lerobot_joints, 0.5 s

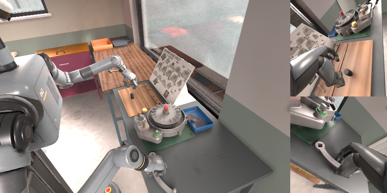R joints -10 47 -36 125 -1 -64 56, 436 -217 17, -2 -2 -100, 100 -4 -2, 22, tips 16 27 124, 25 66 125, 6 65 125, -13 41 66. L joints 1 47 6 105 70 -76 -37, 511 384 102, -1 1 -100, -71 70 1, 20, tips 17 -21 107, 26 -71 109, 6 -44 75, -13 -40 67. Torso joints 761. Base. Camera 312 -575 702, 24 78 -58, 93 -35 -8
{"right_j1.pos": -9.6, "right_j2.pos": 46.8, "right_j3.pos": -36.1, "right_j4.pos": 124.6, "right_j5.pos": -0.5, "right_j6.pos": -63.6, "right_j7.pos": 55.6, "right_grip.pos": 23, "right_thumb_x.pos": 16.4, "right_thumb_y.pos": 27.4, "right_thumb_z.pos": 123.7, "right_index_x.pos": 25.2, "right_index_y.pos": 65.9, "right_index_z.pos": 124.6, "right_middle_x.pos": 5.6, "right_middle_y.pos": 65.3, "right_middle_z.pos": 124.7, "right_ring_x.pos": -13.1, "right_ring_y.pos": 40.6, "right_ring_z.pos": 66.4, "left_j1.pos": 0.7, "left_j2.pos": 46.8, "left_j3.pos": 5.6, "left_j4.pos": 105.4, "left_j5.pos": 70.1, "left_j6.pos": -75.8, "left_j7.pos": -36.7, "left_grip.pos": 21, "left_thumb_x.pos": 17.3, "left_thumb_y.pos": -21.1, "left_thumb_z.pos": 107.3, "left_index_x.pos": 26.2, "left_index_y.pos": -71.1, "left_index_z.pos": 108.6, "left_middle_x.pos": 5.6, "left_middle_y.pos": -43.5, "left_middle_z.pos": 74.6, "left_ring_x.pos": -13.1, "left_ring_y.pos": -40.4, "left_ring_z.pos": 66.6, "t1.pos": 761.4, "forward.pos": 0.0, "left.pos": 0.0, "turn_left.pos": 0.0}

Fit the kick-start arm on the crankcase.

{"right_j1.pos": -9.6, "right_j2.pos": 46.8, "right_j3.pos": -36.1, "right_j4.pos": 124.6, "right_j5.pos": -0.5, "right_j6.pos": -63.6, "right_j7.pos": 55.6, "right_grip.pos": 0, "right_thumb_x.pos": 17.9, "right_thumb_y.pos": 36.0, "right_thumb_z.pos": 122.0, "right_index_x.pos": 24.4, "right_index_y.pos": 57.1, "right_index_z.pos": 123.9, "right_middle_x.pos": 5.6, "right_middle_y.pos": 58.8, "right_middle_z.pos": 123.2, "right_ring_x.pos": -13.3, "right_ring_y.pos": 40.6, "right_ring_z.pos": 65.8, "left_j1.pos": 0.7, "left_j2.pos": 46.8, "left_j3.pos": 5.6, "left_j4.pos": 105.4, "left_j5.pos": 70.1, "left_j6.pos": -75.8, "left_j7.pos": -36.7, "left_grip.pos": 21, "left_thumb_x.pos": 17.3, "left_thumb_y.pos": -20.9, "left_thumb_z.pos": 107.3, "left_index_x.pos": 26.2, "left_index_y.pos": -71.1, "left_index_z.pos": 108.5, "left_middle_x.pos": 5.6, "left_middle_y.pos": -43.5, "left_middle_z.pos": 73.8, "left_ring_x.pos": -13.3, "left_ring_y.pos": -40.4, "left_ring_z.pos": 66.7, "t1.pos": 761.3, "forward.pos": 0.1, "left.pos": 0.0, "turn_left.pos": 0.0}
